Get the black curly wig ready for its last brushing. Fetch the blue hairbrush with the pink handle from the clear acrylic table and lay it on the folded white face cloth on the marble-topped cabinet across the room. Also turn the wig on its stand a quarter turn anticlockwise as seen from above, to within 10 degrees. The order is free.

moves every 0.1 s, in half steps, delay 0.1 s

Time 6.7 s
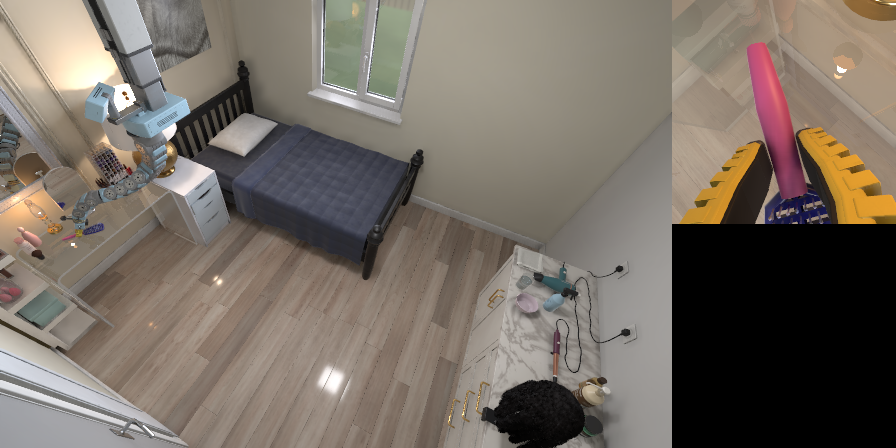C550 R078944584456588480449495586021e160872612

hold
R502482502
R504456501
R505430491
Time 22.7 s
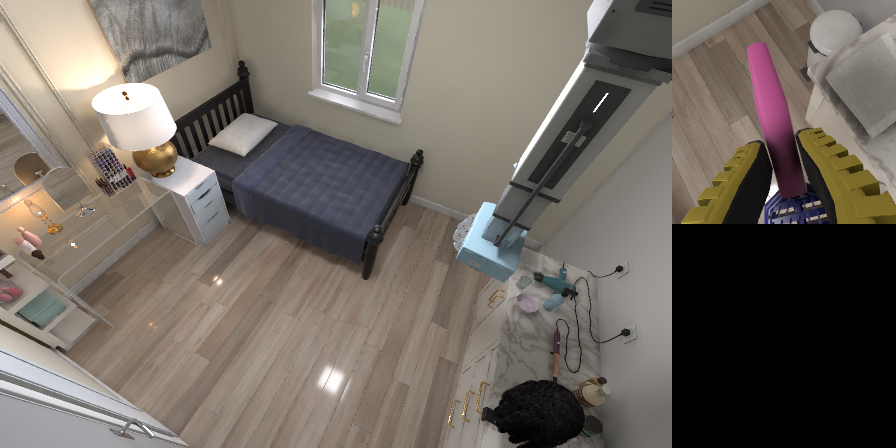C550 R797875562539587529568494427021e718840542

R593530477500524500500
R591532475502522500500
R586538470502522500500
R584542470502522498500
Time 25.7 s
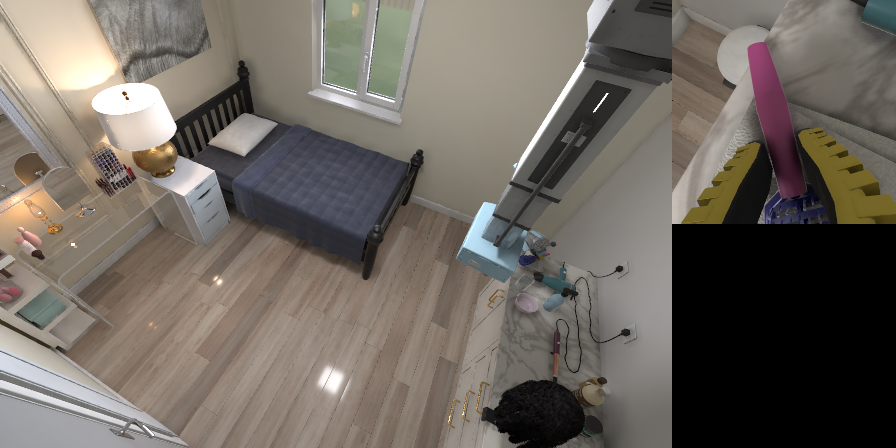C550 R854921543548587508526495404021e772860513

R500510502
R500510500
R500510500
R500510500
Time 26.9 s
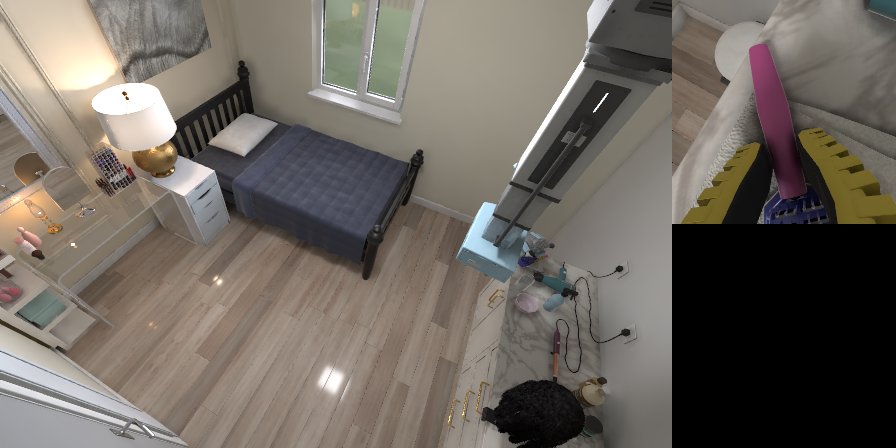C550 R854925543547588508526494404021e773861512

hold
hold
R498502500500500500527
hold
hold
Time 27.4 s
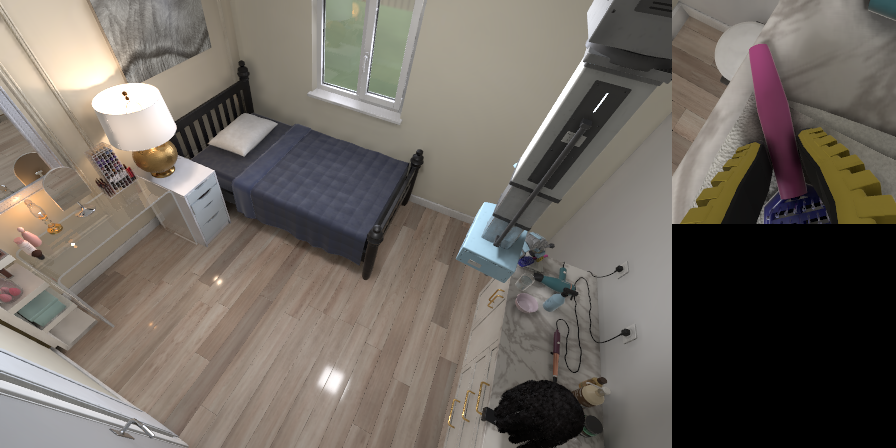C550 R854925543547588508526494404031e773861512

hold
R500498500
R500480500
R500454500502500498509
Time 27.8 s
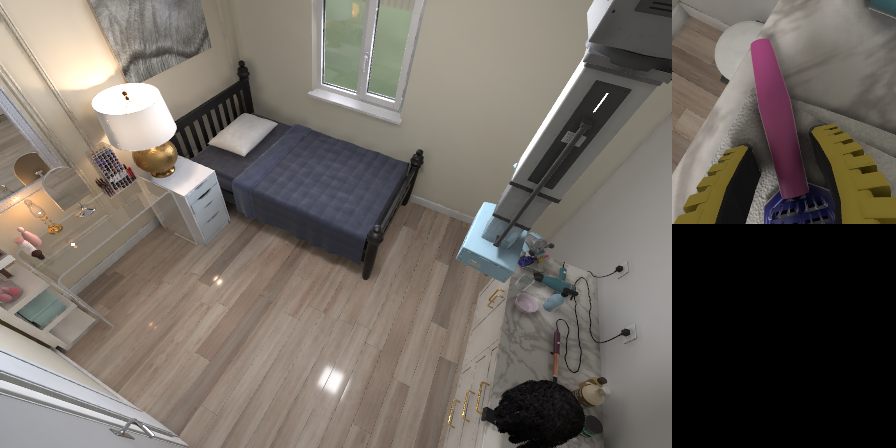C550 R854925543547588508526494404043e773861512

R496426500
R488410495498500500518
R482402493
R475404489498502500508
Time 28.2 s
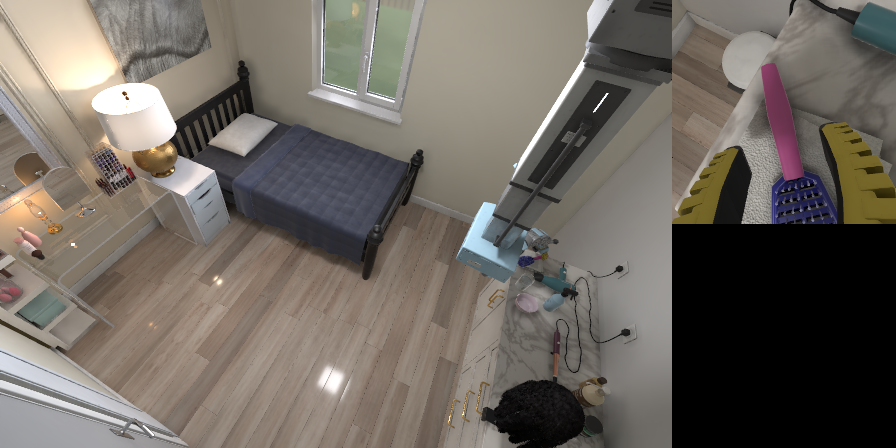C550 R853910543549587509526495404062e768857515

R467404486
R465402484498500500509
R465402486
R465404486498502500509
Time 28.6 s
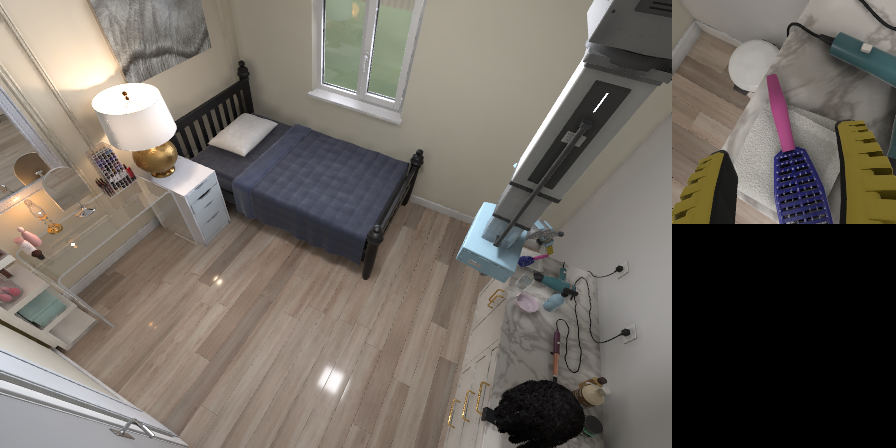C550 R845885539550586509526495404080e759845523

R467406486
R467414486498500502503
R476426491
R482448495
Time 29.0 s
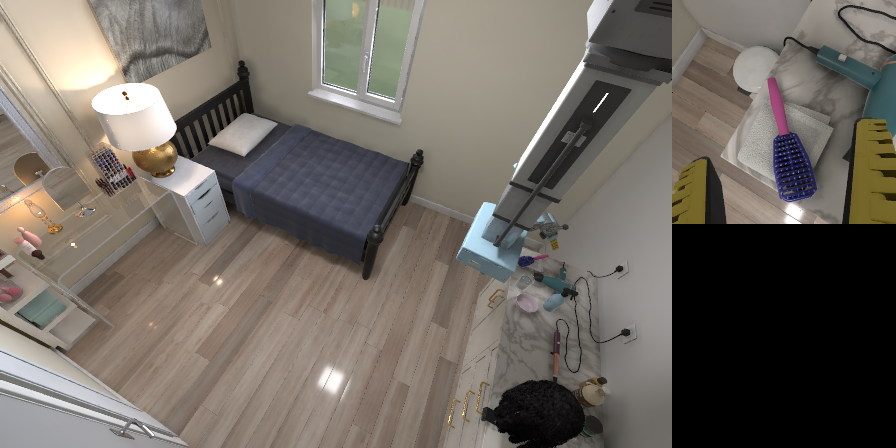C550 R838865536550586509526495404092e754834529

R490474495e501492510
R496494498
hold
hold
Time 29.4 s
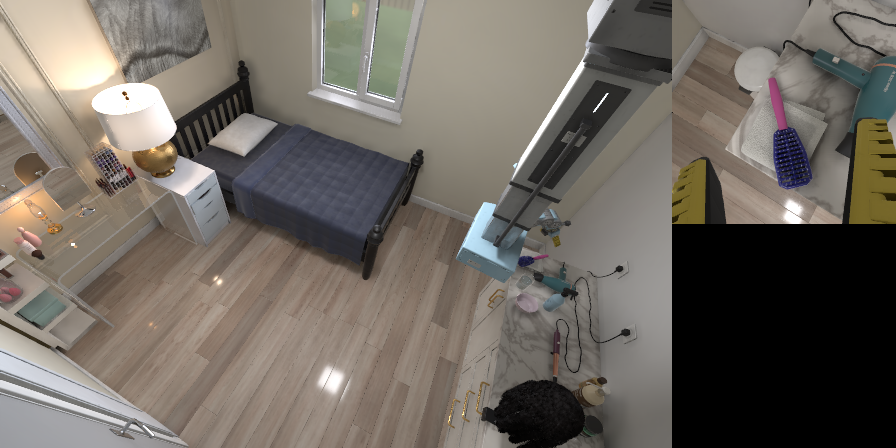C550 R836860535550586509526495404092e755833530

hold
B500502496
B500507486
B499513475
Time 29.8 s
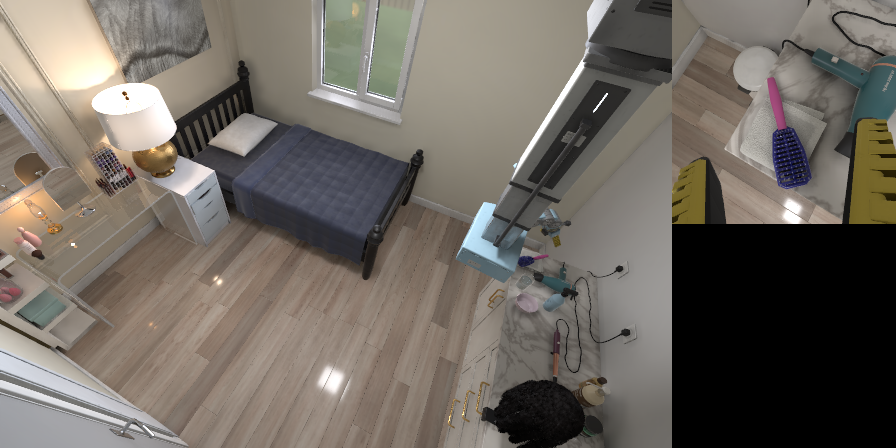C550 R836860534550586508525495403092e755833530

B497519464
B496524454
B495529445
B493533438
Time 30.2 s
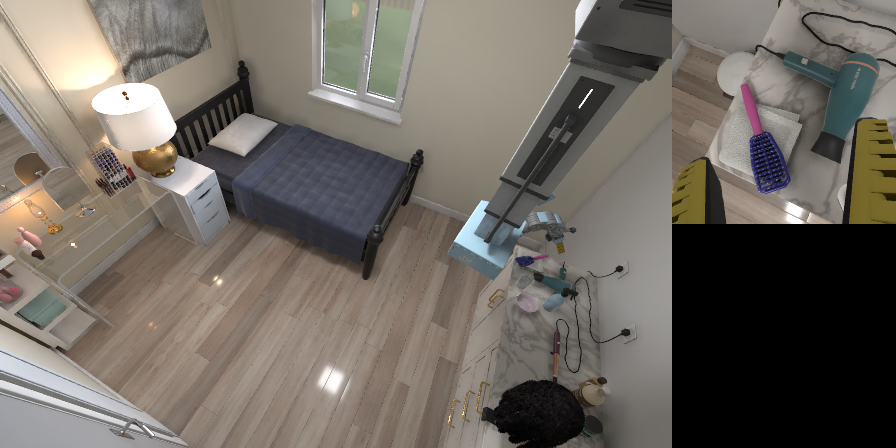C550 R837860520550587503515494401092e757833524

R498500500 B491536432
B488538427
B485538425
B483538424
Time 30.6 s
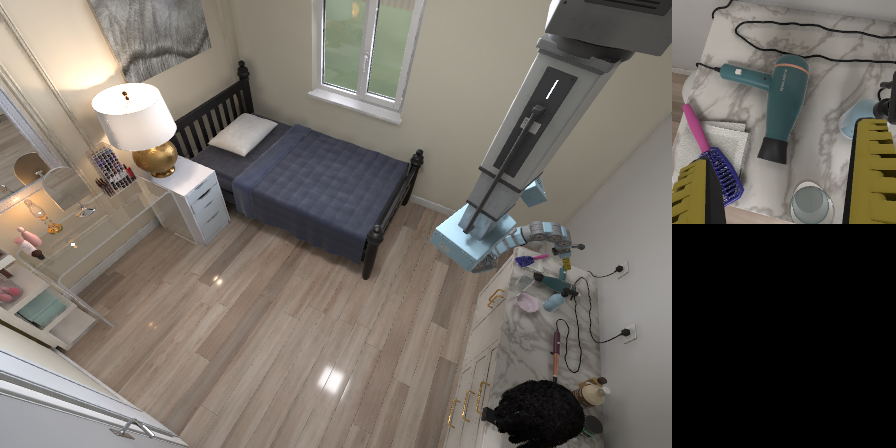C550 R834860490550587492494495400092e756833510

B482537425
R500500500 B480534427
B479530432
B479527437
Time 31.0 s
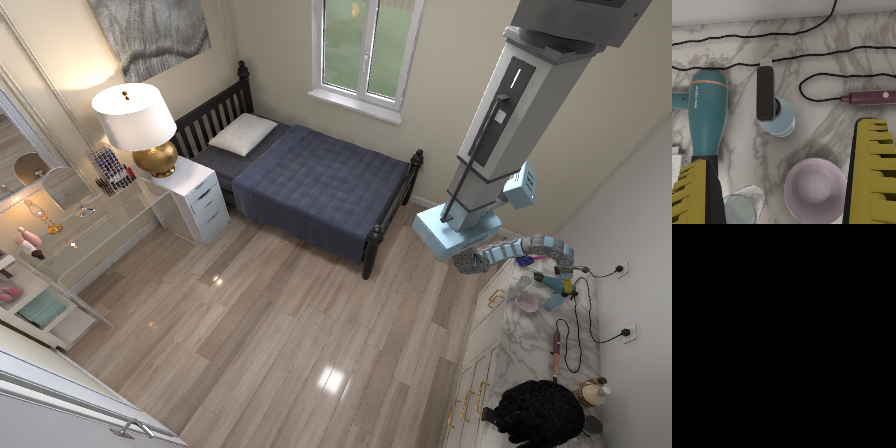C550 R819860450546587480468495405092e747833488

B481522445
B483518453
B486513463
B490509473
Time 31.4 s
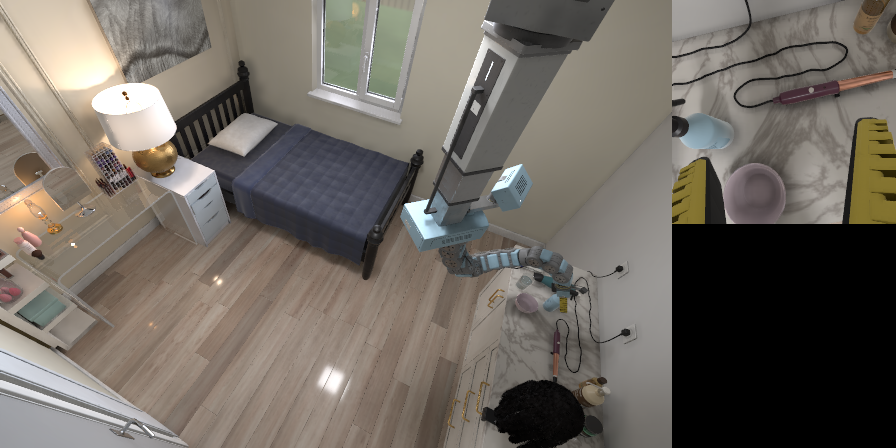C550 R803860426542587473453495412092e739833475

B495505485
hold
hold
B500500500
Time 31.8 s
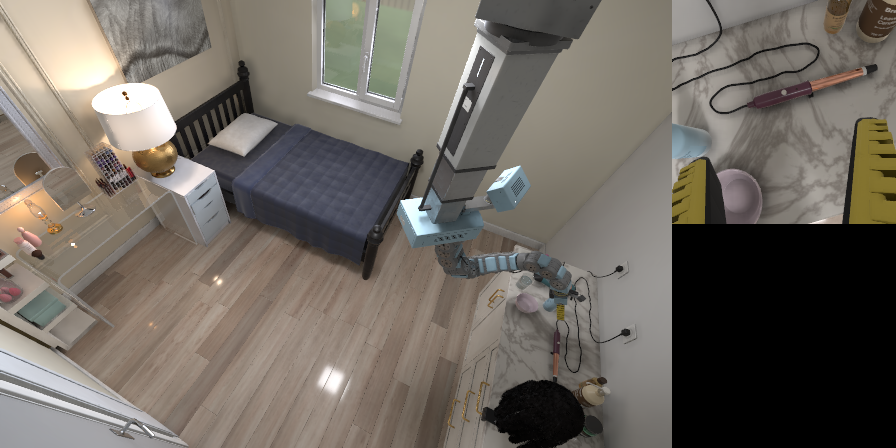C550 R798860420541587471450495414092e737833473

R499500499
R499498493499502499500
R497494484494504497500
R494490476492508497500
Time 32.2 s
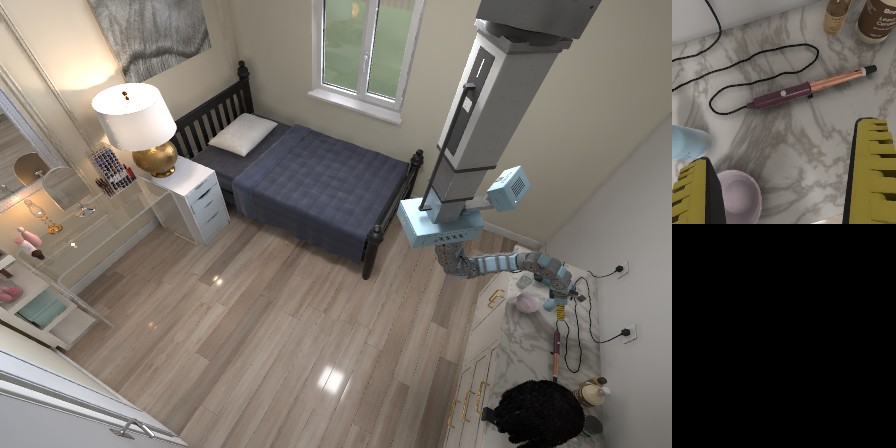C550 R798859419541586470449494414092e737833473

R492486467490512495500
R490482456488514492500e493498501
R483476448482516492500
R478470439478518490500
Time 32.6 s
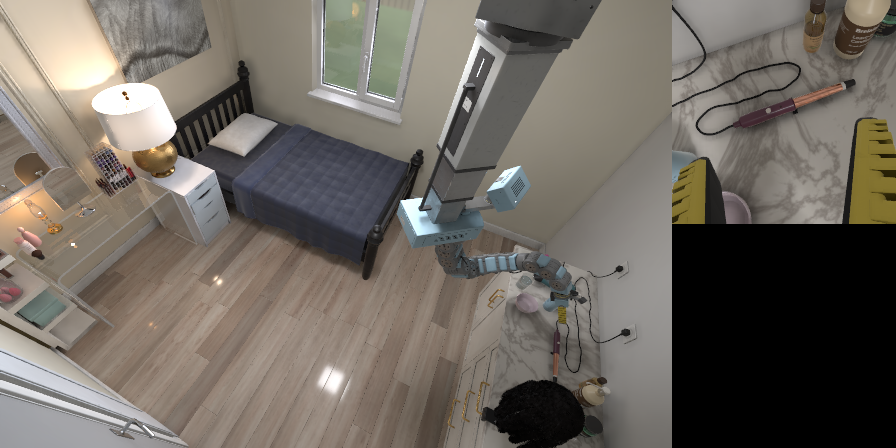C550 R796856410542581458441489420092e737833474

R474464435475520490500
R465458429472522490500
R458452430469524490500
R451444428465524491500
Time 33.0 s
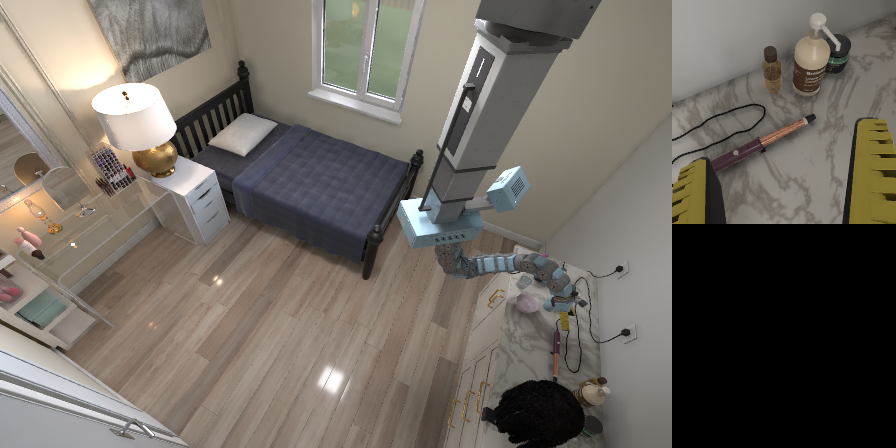C550 R789847395539568438428480433092e736837473

R444434429461524492500e483490520
R438426432458524495500e479486524
R431414436453524496500
R430408447452522498500
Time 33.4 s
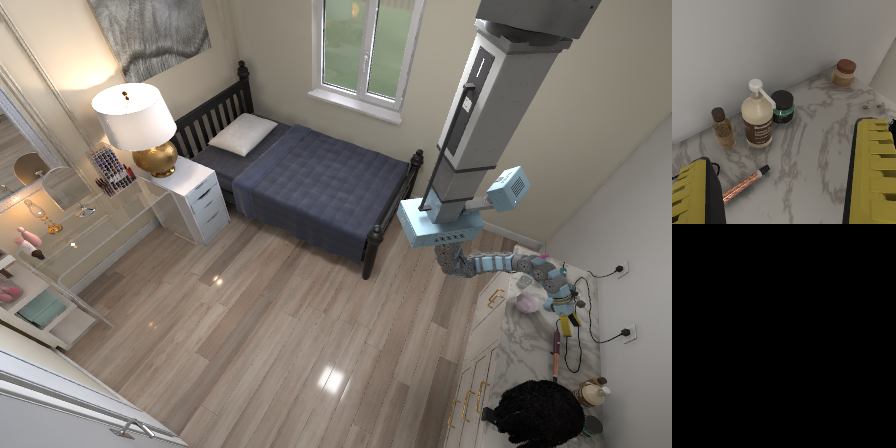C550 R776832380529545415417468455092e734836475

R430404458450520499500
R431400468448520502500
R439398480447516504500
R449398495447514510500
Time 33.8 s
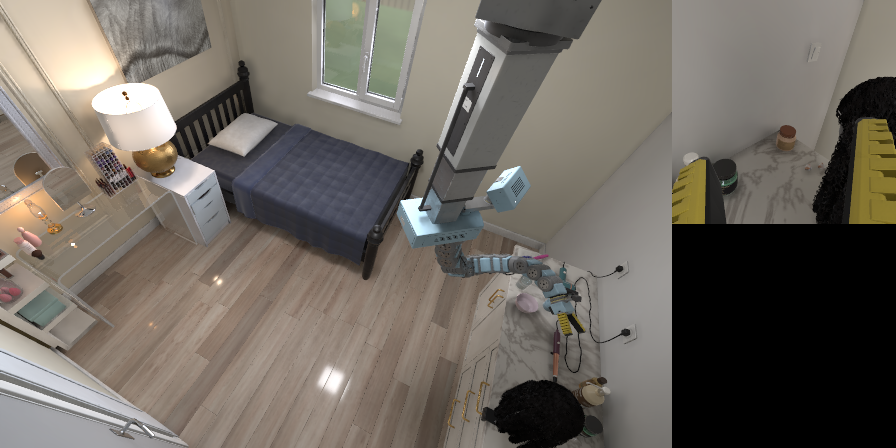C550 R761810371515511402412456481092e732841473

R456400505448512514500e482488525
R468404515448508517500
R479398527445504523500
R495414534449500524500
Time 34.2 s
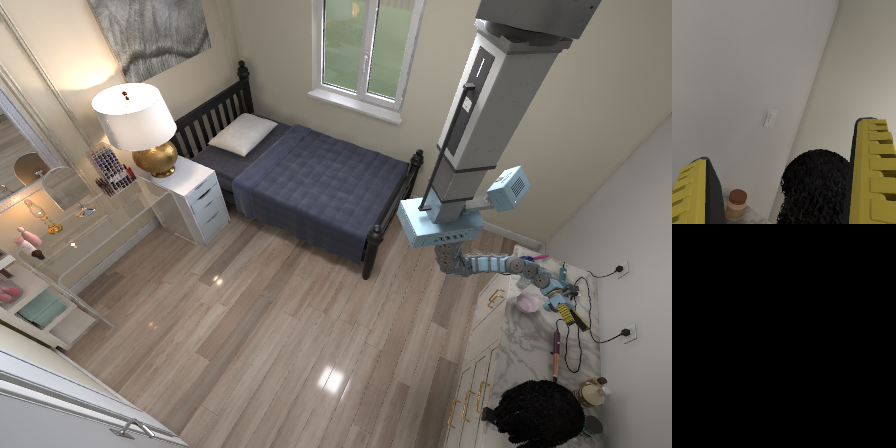C550 R753792372509481402417445503092e730841476

R509430537453498526500
R521444541458496528500e482494516
R533456543463494531500e481486517
R552468545463490536500
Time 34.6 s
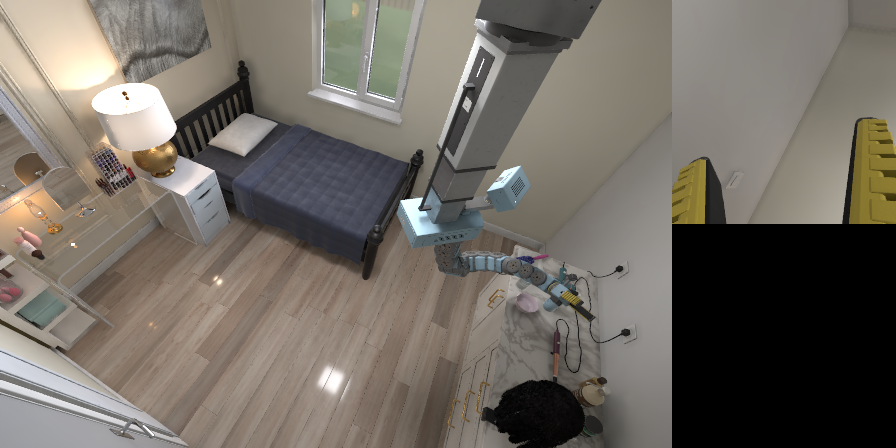C550 R754774381518451415430433524092e726840480

R553484541469488534500
R553498538474488534500e489510499
R556510535477488534500e490512498
R554520530481488533500e489510499
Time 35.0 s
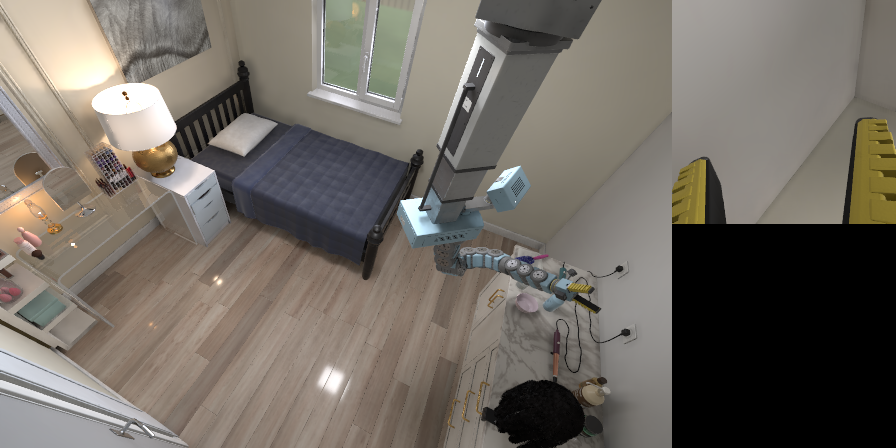C550 R765771389537441428445424534092e724841481

R550526525486486532500e489506499
R546532524490488531500e493504501
R540536518492490526500
R536536516495490524500
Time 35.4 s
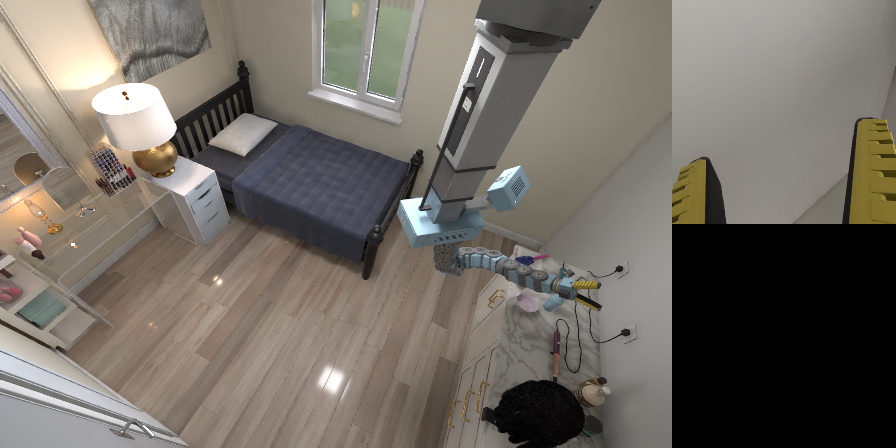C550 R776777395556445438461416539092e723842481

R529532514496490522500
R525528513498492518500
R519524509498494513500
R515518508498494510500
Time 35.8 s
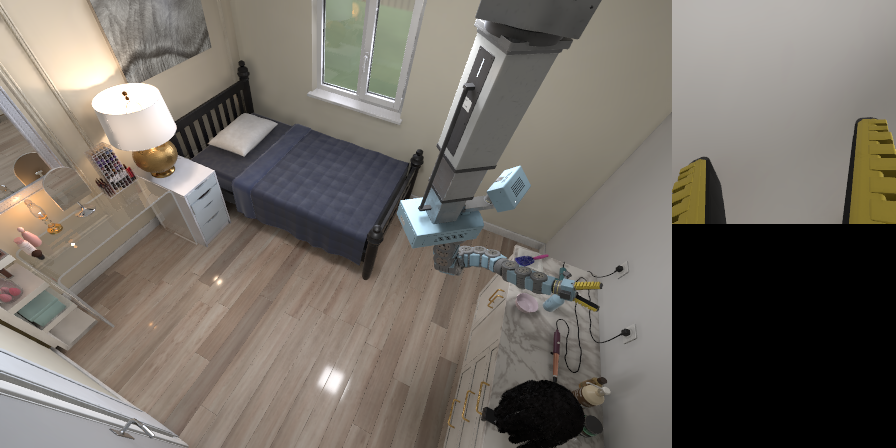C550 R783785398569454444473412540092e721843481

R508512503501496507500
hold
hold
R500500500499500501500
